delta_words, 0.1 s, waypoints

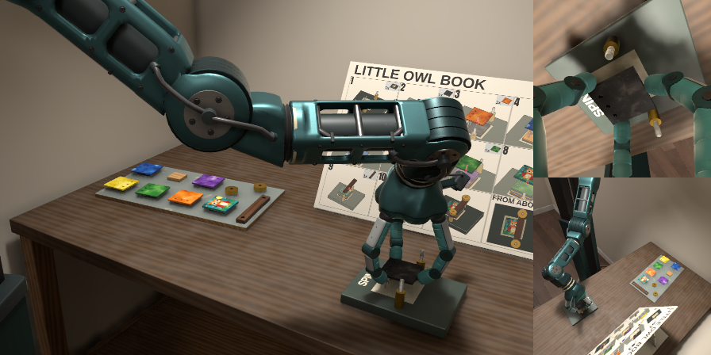R 201 429 691, -1 100 1, -2 1 -100, 54, tips 0 -37 152, 28 16 152, -31 18 152. Base. Camera 1330, 1 39 92, 100 -2 0

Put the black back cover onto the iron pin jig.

R down 10 close 15t500506499i500498500m506493498 B500500500
